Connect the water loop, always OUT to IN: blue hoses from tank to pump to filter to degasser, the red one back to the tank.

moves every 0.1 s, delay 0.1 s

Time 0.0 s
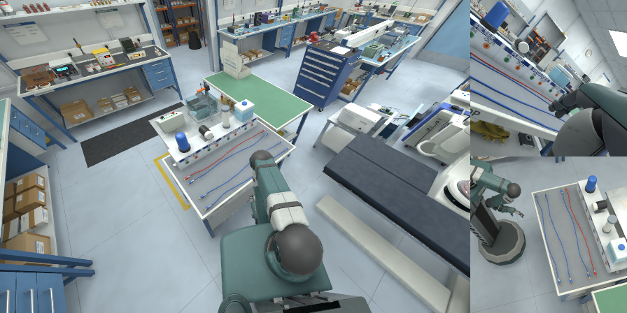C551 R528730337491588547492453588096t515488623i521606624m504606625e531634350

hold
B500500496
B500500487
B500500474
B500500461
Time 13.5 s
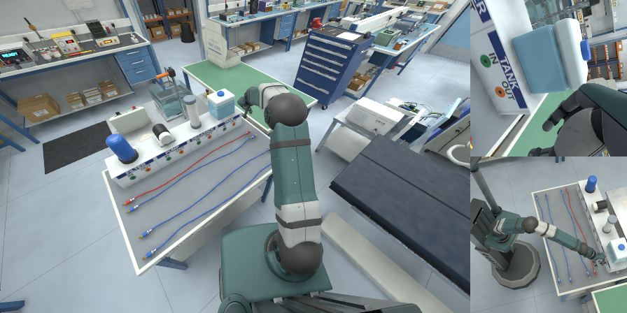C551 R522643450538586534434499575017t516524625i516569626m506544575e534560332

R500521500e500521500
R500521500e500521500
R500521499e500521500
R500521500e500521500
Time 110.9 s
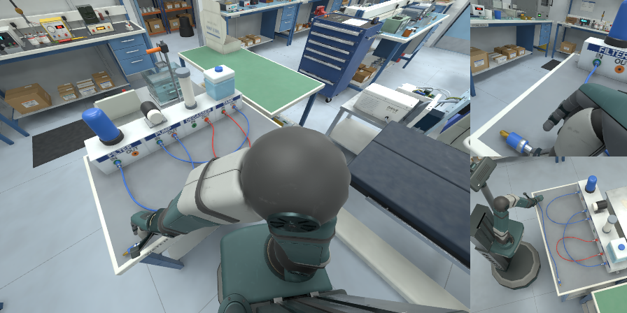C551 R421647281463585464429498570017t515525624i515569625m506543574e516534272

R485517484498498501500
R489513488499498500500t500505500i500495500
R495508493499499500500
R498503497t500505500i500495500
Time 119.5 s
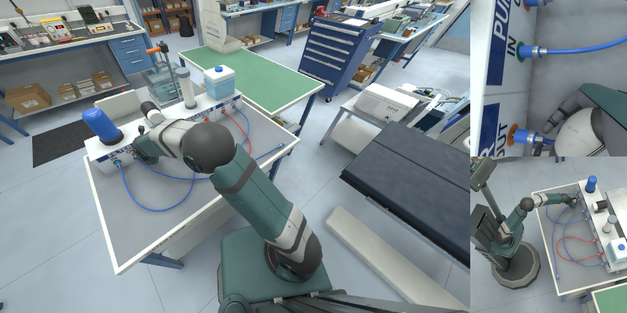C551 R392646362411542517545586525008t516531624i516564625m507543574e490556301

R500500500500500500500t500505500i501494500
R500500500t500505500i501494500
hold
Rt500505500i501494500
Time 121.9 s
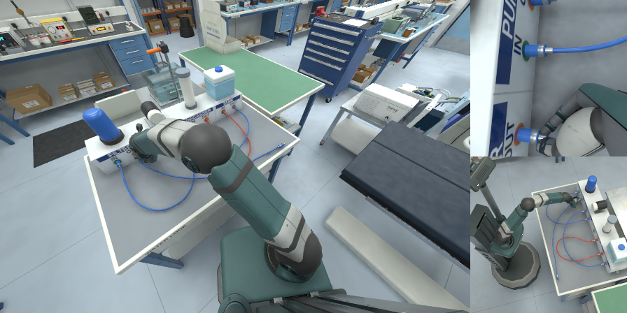C551 R390645364411543517546585524000t512540623i516558626m507545563e488558302

R501500500t503493501i500504499m500499507
R502498500t502485501i499513500
R506496500t502486501i499513500m499500502
R519489501502499499500t500492500i499507500m499500502
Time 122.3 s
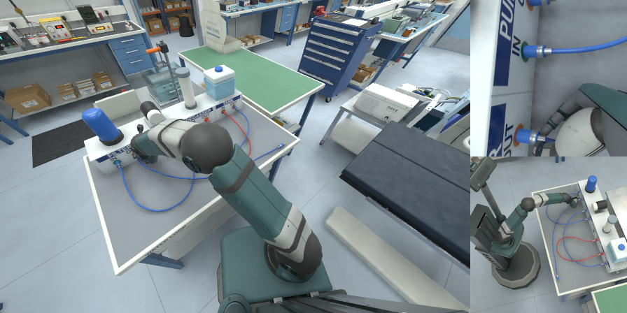C551 R391645364411542518545586524007t515532624i516562625m507544571e489557301

R533482502503498498500t500499500i500501500
R547478505506495497500m500500502
R556480508509492495500m500500502
R561484510510490493500
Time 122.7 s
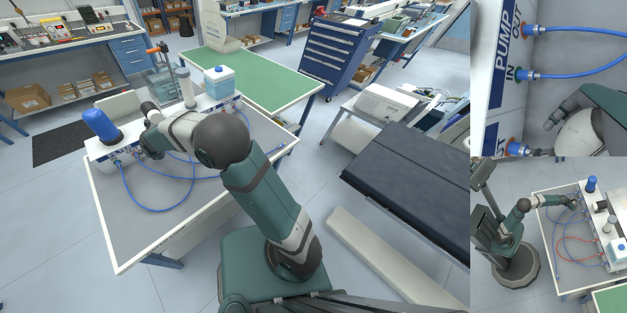C551 R401639364411543517546584529018t515524624i515570625m506544572e499548299

R562487511511489492500
R561490511513487491500
R562492512514485489500
R563494512515484487500
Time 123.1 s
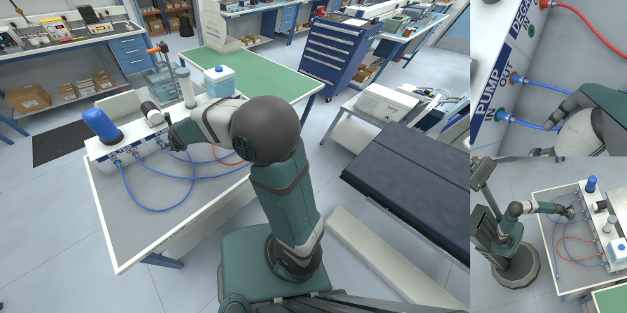C551 R430633368414550510548571552017t515525624i515569625m506543574e515538293

R563495512516483486500
R562496512516483484500
R562497512515482483500
R562498512515482481500
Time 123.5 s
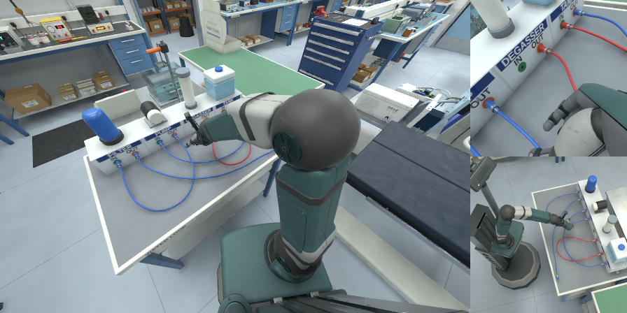C551 R457631372425566503543546577017t515525624i515569625m506543574e527533288

R562498511515482480500
R562498511514482478500
R561499511513482477500
R560500511512482476500
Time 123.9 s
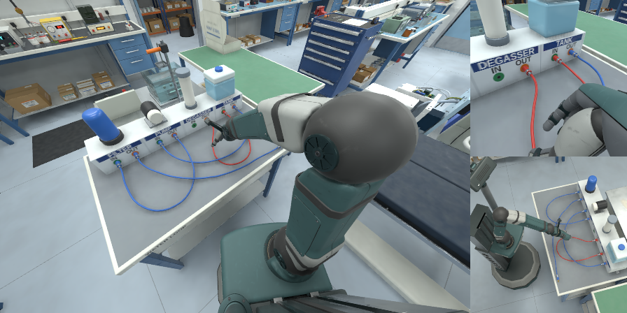C551 R484631376447585501529517594017t515525624i515569625m506543574e535531282

R559500511512482476500
R558501510510483475500
R558502510509483474500
R558504510508483473500
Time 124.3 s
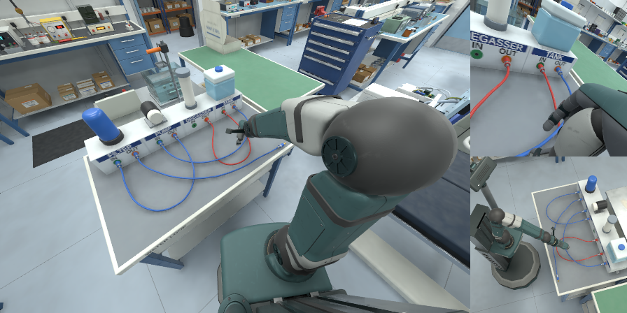C551 R510631380479597507504494600017t515525624i515569625m506543574e539530278

R559505509507483473500
R559507509506484473500
R558509509505485473500
R555512509503486474500
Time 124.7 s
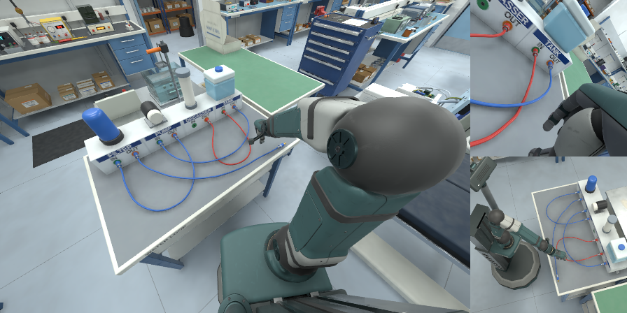C551 R535633384515598516475488596017t515525624i515569625m506543574e541530279

R551515509502487475500
R541519507501490481500
R528520505501494487500
R515513503
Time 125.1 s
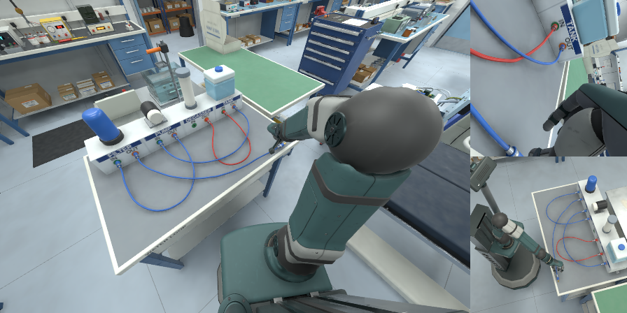C551 R556639387543587525455497589017t515525624i515569625m506543574e543532287

R506504501500499498500
hold
hold
R503513504500501500500
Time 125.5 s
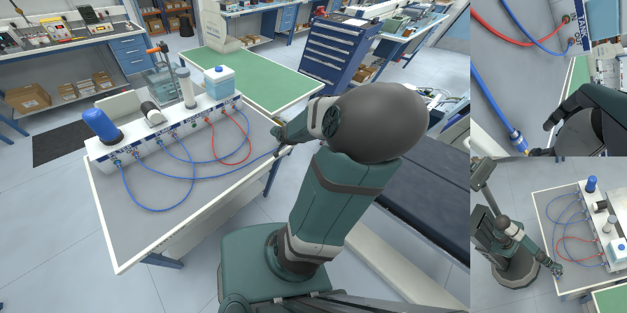C551 R560642388547584526452500588017t515525624i515569625m506543574e544533290

R506525507
R506527507
R505520504t500505500i500495500
R503511501500500500500
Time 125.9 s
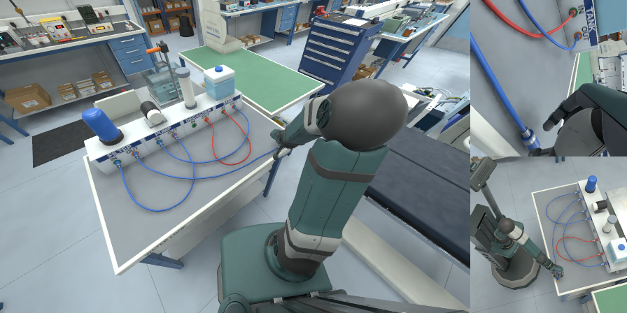C551 R562651390548584525453500588017t515525624i515569625m506543574e546536298

R501505500500500500500t500505500i500495500
Rt500505500i500494500
Rt500504500i500495500
Rt500505500i500494500
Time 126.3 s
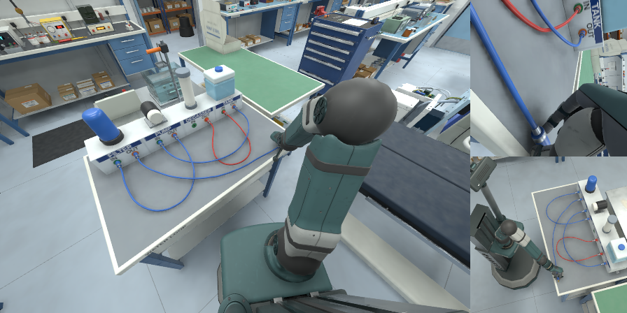C551 R563654391548584525454500589009t515530625i515564626m506543574e547537301

Rt500501499i500498499
Rt502514496i503485495m500500499
Rt503526489i505474488m500500497
R500500500t503523491i504478491
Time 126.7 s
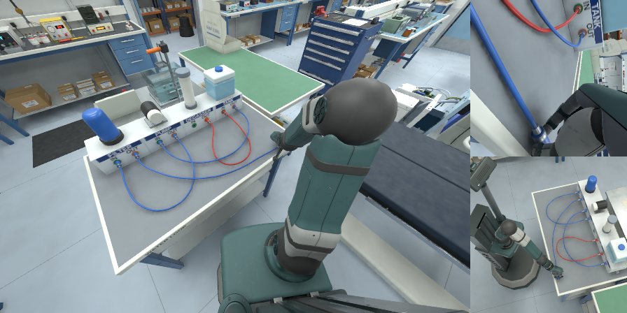C551 R563654391548584525454500589005t515532624i516561625m506544574e546537301

Rt502519493i503481493m500500497
Rt502516495i503483494m500500497
R500501500i502483494m500500497
Rm500500497
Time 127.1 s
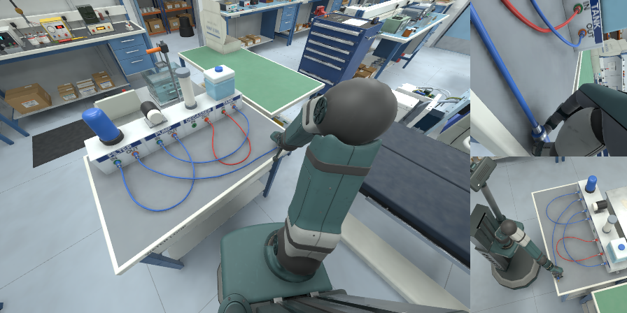C551 R563654391548584525454500589004t515533624i516560625m506544570e546537301

Rt502520493i503480492m500500497
Rt502519493i503481493m500500497
Rt502520493i503480492m500500497
R500501500t503524491i504477490m500500497
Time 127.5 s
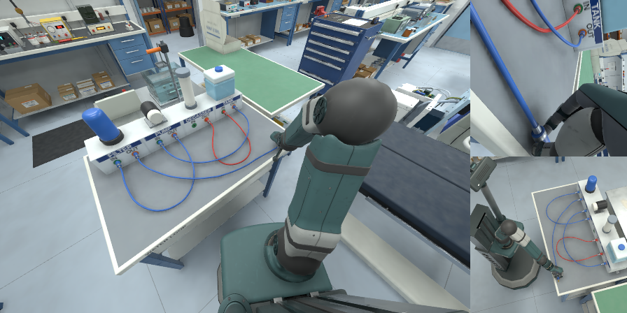C551 R563654391548584525454500589004t515533624i516560625m506544567e546537301

Rt503520493i504480492m500500497
R499498500m500501498
R495486501498497498500t503523491i502477490
R490470503497492495500i502478490m500501499
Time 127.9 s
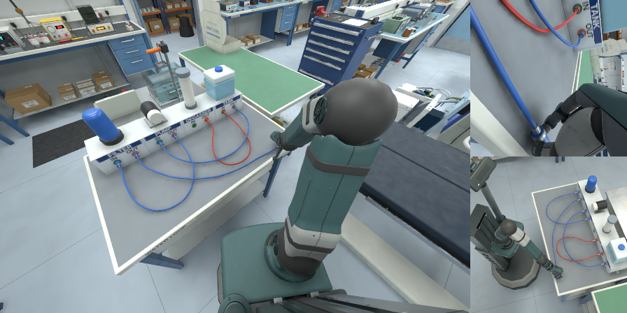C551 R563653391548584525454500589004t515533624i518560626m506544563e546537301

R480465504496485490500t502516495i500484494
R471470506494479487500
R467478508493476485500t504516495
R466484508493475485500t504520493i502480492
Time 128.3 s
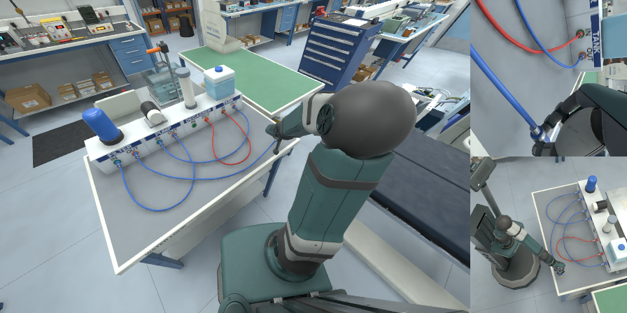C551 R555640393553579531437513577005t514533624i517560625m506545562e543533292

R465490507494475486500t504524490i504477490
R463493506494475486500t503527488i505474488
R461495506495475487500t503530486i505470485
R457496506495474487500t504532485i501466482
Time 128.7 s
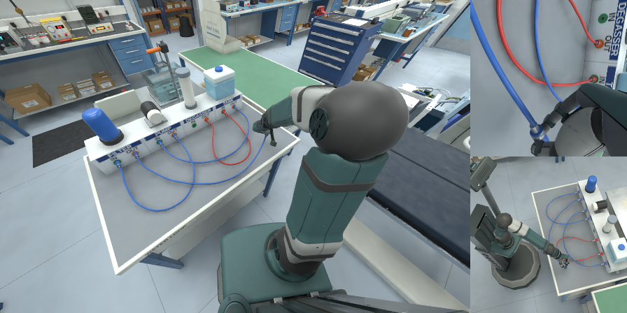C551 R541635396556570544419535547003t516534624i521560626m506545562e540533292

R452497506496474488500t506533484i505465481
R447498506496474489500
R444500505496474489500
R442501505497475490500
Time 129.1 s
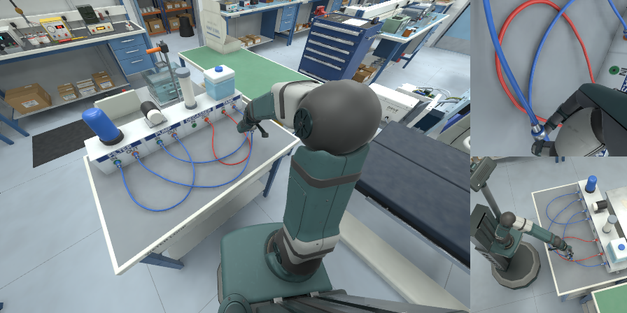C551 R521633400548564561416553511004t516534624i516560625m506545562e535535296

R441503504498477492500
R440504503498479493500
R441505503498481494500
R441506503499481494500
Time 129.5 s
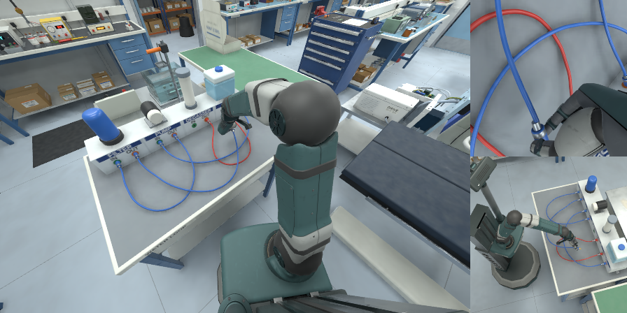C551 R496634403533561572426564480003t518534624i516560625m506545562e527538302

R442507503499482495500t502533483
R443510503499483495500
R448516504499486496500
R455520506499491498500
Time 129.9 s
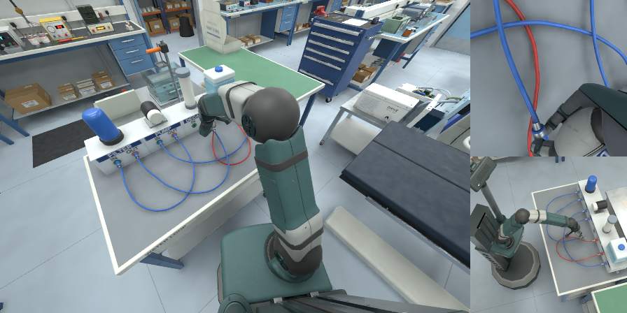C551 R471638405517561578439569460003t518535624i516560625m506545562e517545310

R465517510500495500500t501533484
R474511513
R487505509
Rt501530486i507468483
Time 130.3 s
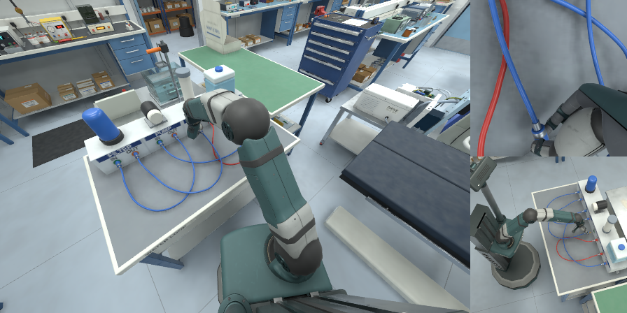C551 R455645410512561578445570454003t517535624i516560625m506545562e508555317

R499499499t500523491i505474488
Rt498516495i503481493m500500499
R500500500t498514495i503483493
Rt499515495
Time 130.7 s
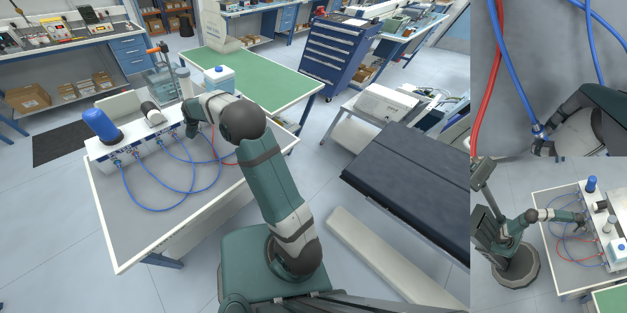C551 R454645410511561579445569454004t517534624i516560625m506545562e507555318

Rt500516495i503483494m500500501
hold
R498499502498502500500
R495498506496506501500
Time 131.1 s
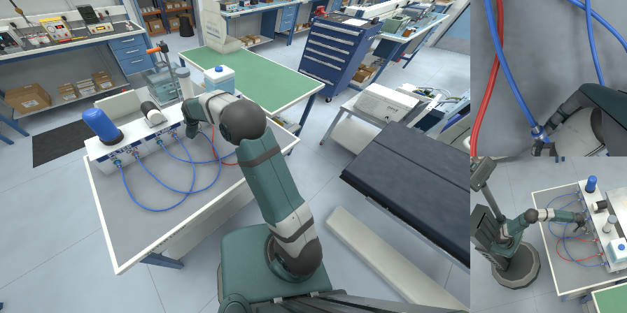C551 R454645410511561579445569454005t515533624i516560625m506545562e507555318

R494498509496507501500
R495499507
R496499505
R497499504
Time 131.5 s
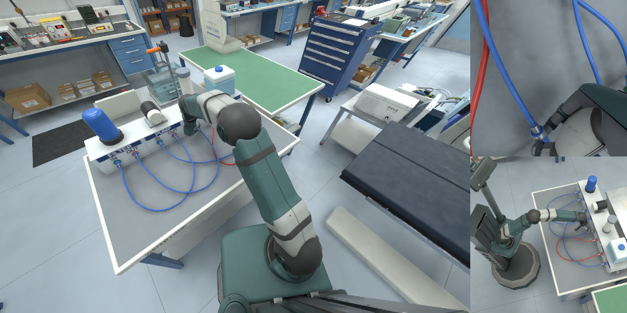C551 R452645413516565575441567455005t515533624i516560625m506545562e505559320

R497499504
R499500502
hold
hold
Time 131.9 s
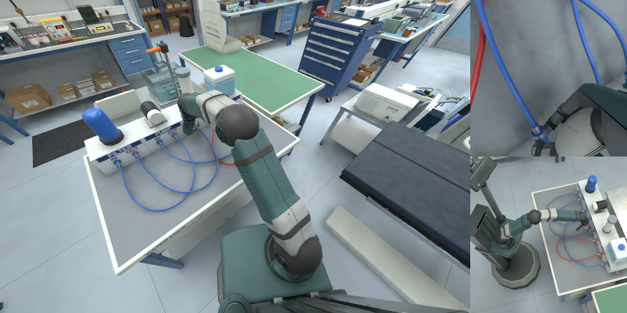C551 R451644414516564575441567455005t515533624i516560625m506545562e504561321

R499501502503501502500
R497502504505501504500
R496500505503501503500t502518494i503481493
R495499506t502522492i504478491
